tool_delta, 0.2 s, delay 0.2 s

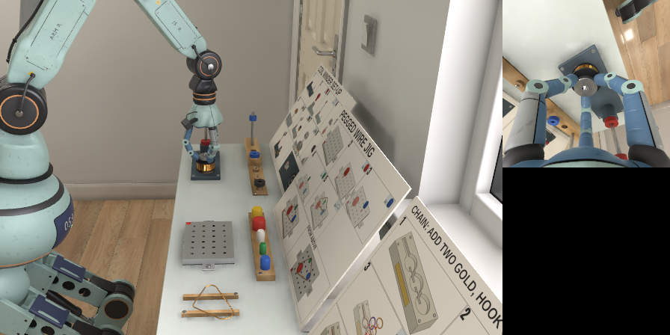R -115 539 1315, 0 100 0, -56 0 83, 29, tips 0 -23 146, 20 11 146, -19 11 146. Base. Camera 1357, 1 40 92, 100 -2 0

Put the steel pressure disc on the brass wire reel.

R500500500500500500507t500496499i503502500m497502500 B500500500
